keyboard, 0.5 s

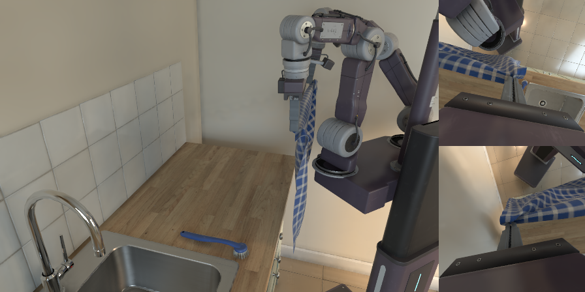R 387 335 1371, -7 99 11, -32 8 -94, 2. L 208 335 838, 7 100 3, -32 5 -95, 2. Camera 744, -1 43 90, 100 1 0

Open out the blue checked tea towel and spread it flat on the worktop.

R> a1 w1 L> z3
